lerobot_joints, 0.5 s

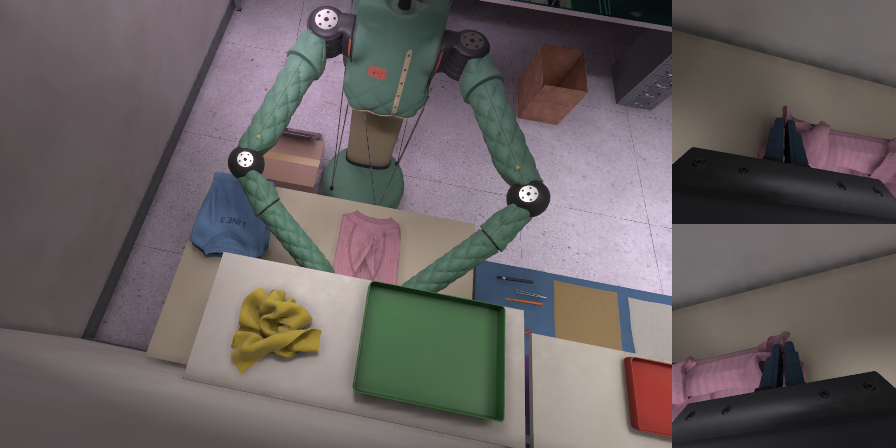R joints 79 22 -102 73 -138 52 74, 1039 -55 88, 66 0 -75, 0 -100 0, 5. L joints 89 28 -118 76 48 -41 -102, 1041 172 89, 66 -1 -75, 0 -100 0, 4. Torso joints 733. Camera 1159 -45 1434, -38 -3 -93, -18 98 4
{"right_j1.pos": 78.8, "right_j2.pos": 22.0, "right_j3.pos": -101.6, "right_j4.pos": 72.9, "right_j5.pos": -137.9, "right_j6.pos": 52.1, "right_j7.pos": 73.8, "right_grip.pos": 5, "left_j1.pos": 88.5, "left_j2.pos": 28.1, "left_j3.pos": -118.3, "left_j4.pos": 76.1, "left_j5.pos": 48.2, "left_j6.pos": -40.6, "left_j7.pos": -101.5, "left_grip.pos": 4, "t1.pos": 732.5}

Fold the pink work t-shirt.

{"right_j1.pos": 80.6, "right_j2.pos": 27.3, "right_j3.pos": -101.8, "right_j4.pos": 86.7, "right_j5.pos": -135.5, "right_j6.pos": 59.7, "right_j7.pos": 77.0, "right_grip.pos": 1, "left_j1.pos": 91.9, "left_j2.pos": 33.5, "left_j3.pos": -118.9, "left_j4.pos": 89.8, "left_j5.pos": 49.4, "left_j6.pos": -47.5, "left_j7.pos": -99.4, "left_grip.pos": 0, "t1.pos": 731.9}
